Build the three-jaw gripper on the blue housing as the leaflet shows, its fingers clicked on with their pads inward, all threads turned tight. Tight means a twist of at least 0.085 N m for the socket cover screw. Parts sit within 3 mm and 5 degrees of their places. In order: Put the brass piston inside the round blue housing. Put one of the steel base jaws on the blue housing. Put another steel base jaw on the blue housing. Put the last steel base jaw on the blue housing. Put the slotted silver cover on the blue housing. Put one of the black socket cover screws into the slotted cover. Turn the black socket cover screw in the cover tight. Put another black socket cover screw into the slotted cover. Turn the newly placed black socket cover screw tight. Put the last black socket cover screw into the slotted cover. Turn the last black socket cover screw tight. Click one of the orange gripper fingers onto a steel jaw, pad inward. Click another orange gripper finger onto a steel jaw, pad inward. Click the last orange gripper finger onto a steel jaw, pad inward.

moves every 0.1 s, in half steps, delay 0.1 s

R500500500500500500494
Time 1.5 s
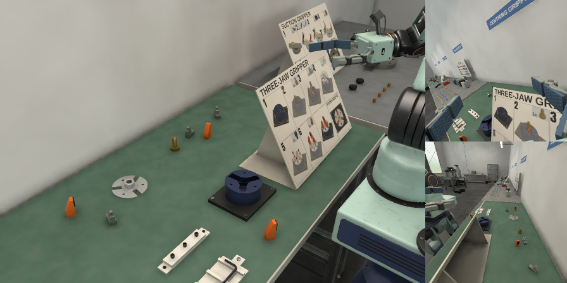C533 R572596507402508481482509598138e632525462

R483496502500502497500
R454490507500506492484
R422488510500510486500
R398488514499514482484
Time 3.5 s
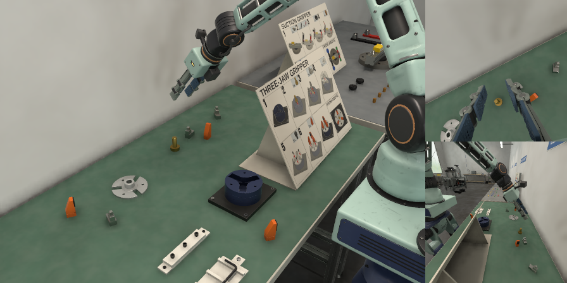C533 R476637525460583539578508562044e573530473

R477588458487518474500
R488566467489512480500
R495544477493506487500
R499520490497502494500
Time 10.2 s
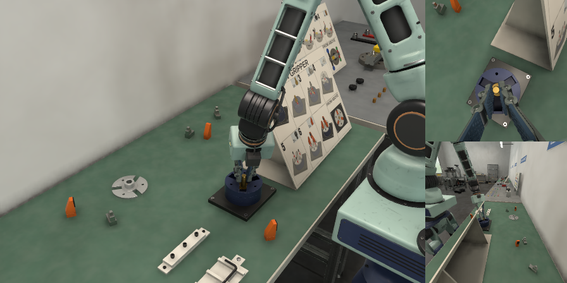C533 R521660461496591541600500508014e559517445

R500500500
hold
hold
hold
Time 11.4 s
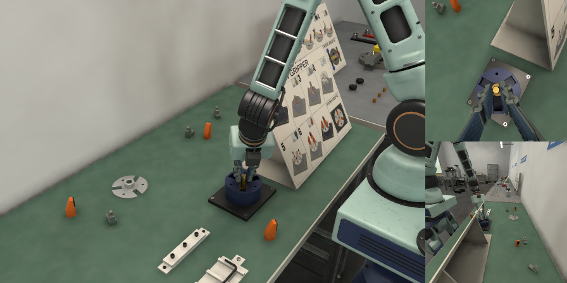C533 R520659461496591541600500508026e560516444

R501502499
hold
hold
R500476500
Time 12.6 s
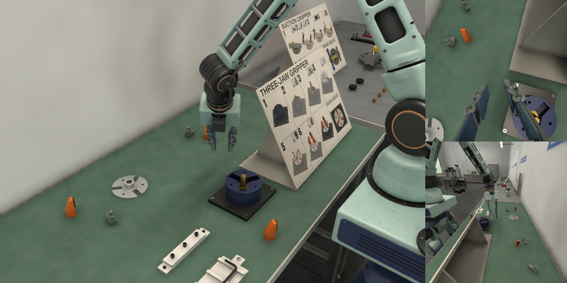C533 R503650490508591541599499483034e557525457

R433512612506526500504
R433514612506526500500
R433518610504526502500
R437520603504524502500
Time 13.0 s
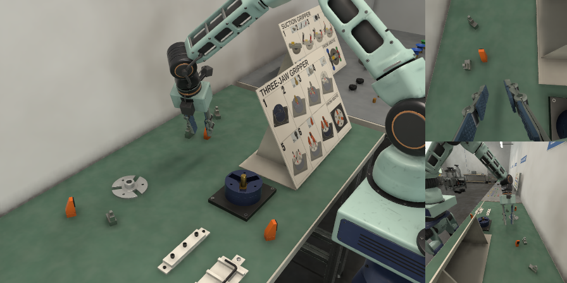C533 R490653511516590540594499465038e548539466

R445522593506520500500
R461524569506512500500
R477522543504504502503
R489512521
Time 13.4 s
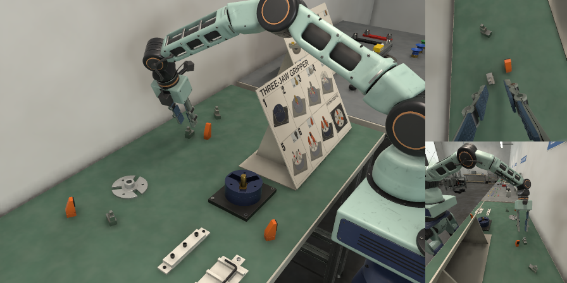C533 R479658532523590538587498451038e536563471

hold
hold
hold
hold
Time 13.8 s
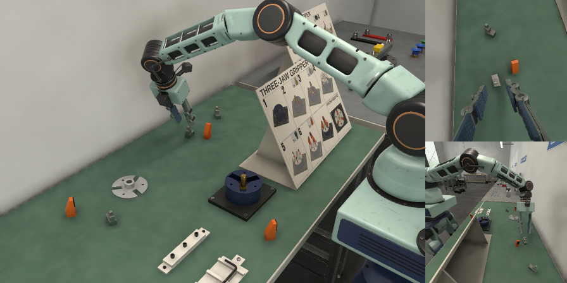C533 R478659533522589539587499451041e536564471

hold
R504522510500496500490
R509542519500496500485
R511548520501496501500
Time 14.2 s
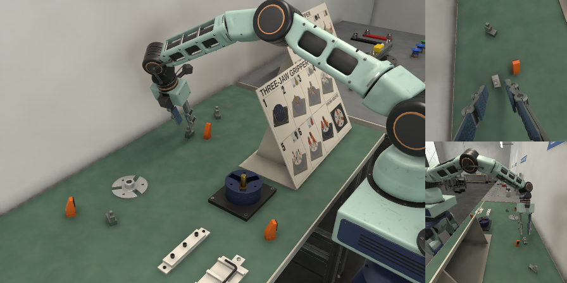C533 R479662535522589539588499453034e536564472

R507536516
R505520509
R501508504
hold
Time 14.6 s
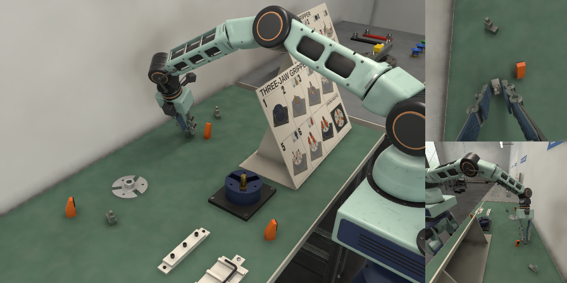C533 R480669538521589540589500454026e537569474

hold
R500500500500500500474
hold
hold
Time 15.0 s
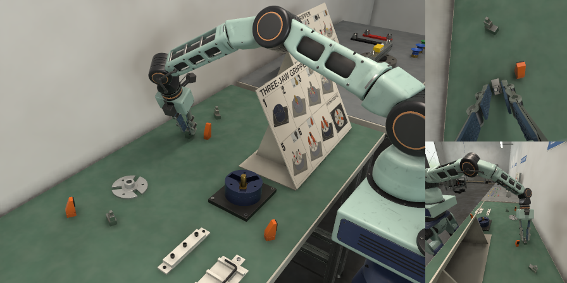C533 R480669538521589540589500454017e537569474

hold
hold
hold
hold
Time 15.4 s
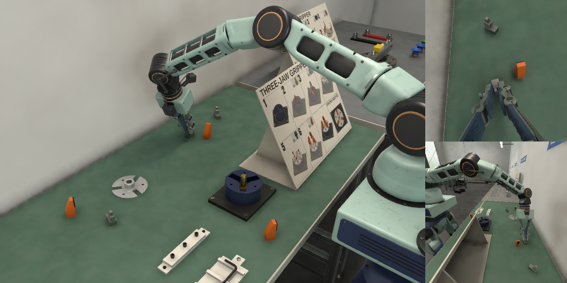C533 R480669538521589540589500454011e537569474

hold
R500492500
R502484496
R506472478500496500500
R513464455500494500500
R522460427500492500500
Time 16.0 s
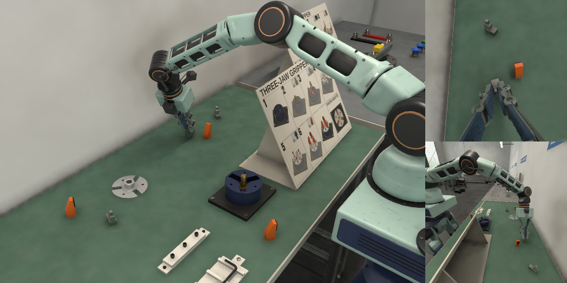C533 R481666535520589541589501455011e538564473

R529460402499490499500
R533460389499490499500
R535462382499488499500
R538466382497488497500
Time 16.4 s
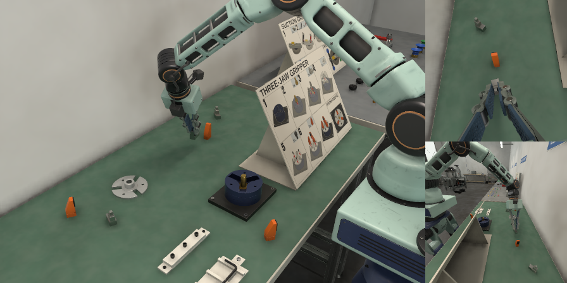C533 R487656513515589543593502464011e546539463

R538468382497490497500
R538470382497490497500
R539470384500488497500
R544472383499488499500e529448449
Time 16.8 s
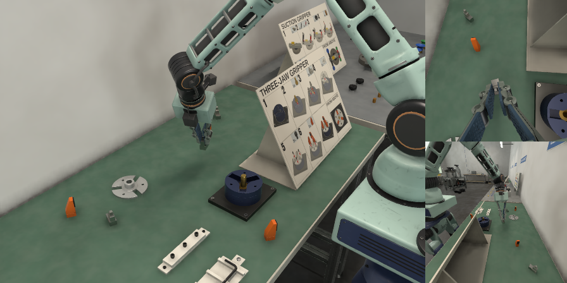C533 R495650490512589544596501471011e550528454

R549472386499488499500e531454452
R557476392497488497500
R563486397497490497500
R569510419499490499500
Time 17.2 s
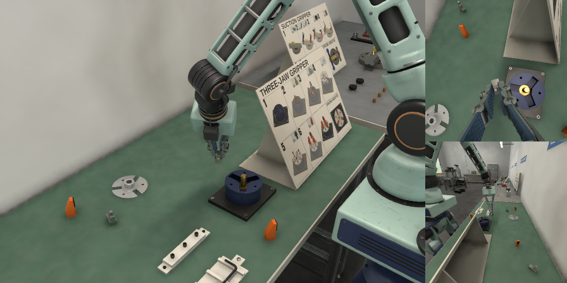C533 R506644465508589545598501481011e558516442

R567532443499492499500
R543542470499496499500
R519542488
R504530496
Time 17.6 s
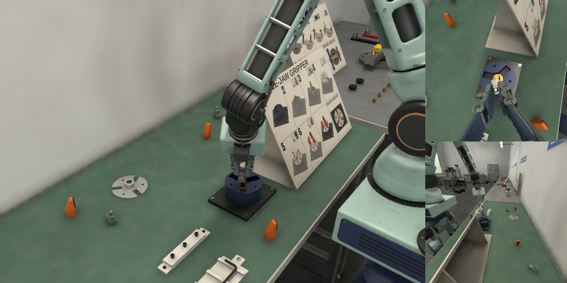C533 R519649452505589546599501487011e560513436

R500514500
R500504500
hold
hold
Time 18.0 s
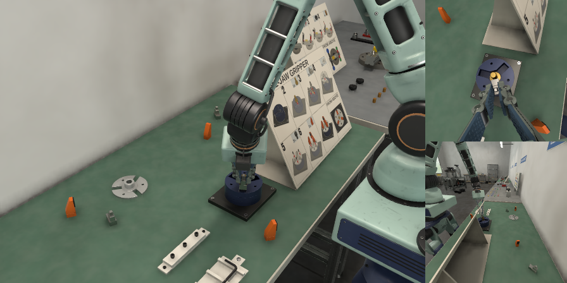C533 R519654452506589545599500487011e556515437

hold
R500502500
R500506503
R500508506
R501508504
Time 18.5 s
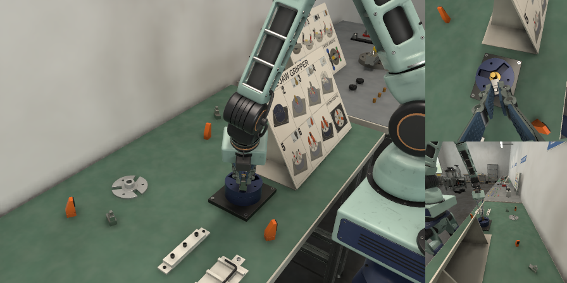C533 R519654452506589545599500487011e555516437

R501506501
R501506499
R503504500
R501502501
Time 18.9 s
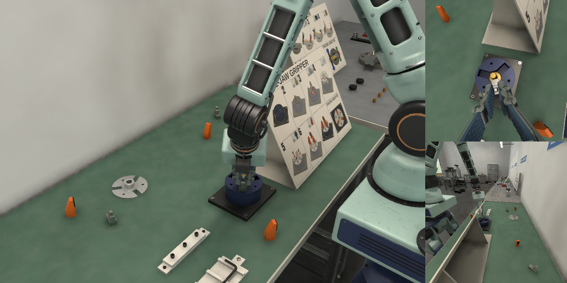C533 R519656452505589545599501487011e554516438

R500502500
R500504500
R501506499
R501508499
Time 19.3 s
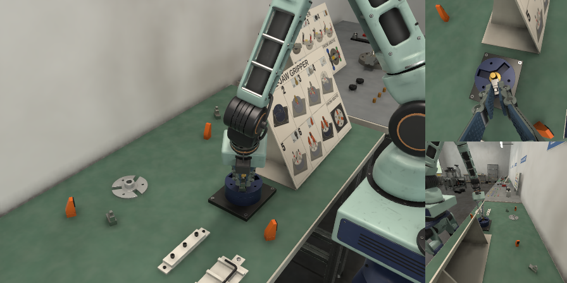C533 R519657453505589545599501487011e553517438

R500508500
R500510500
R500510500
R501508499
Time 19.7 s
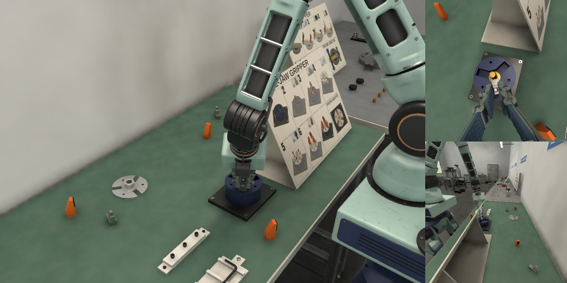C533 R519659453505589545599500487011e551519439

R501508499
R500510500
R500500500500500500500
hold
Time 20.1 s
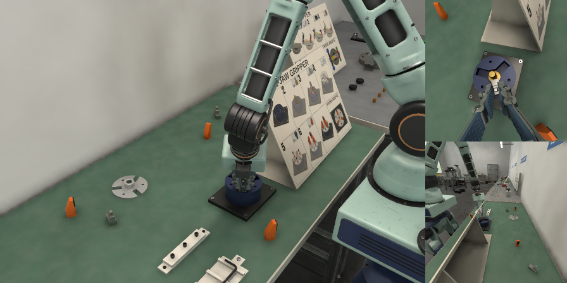C533 R519659452505589546599501487011e551519439

hold
hold
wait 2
R500500500499500499513
hold
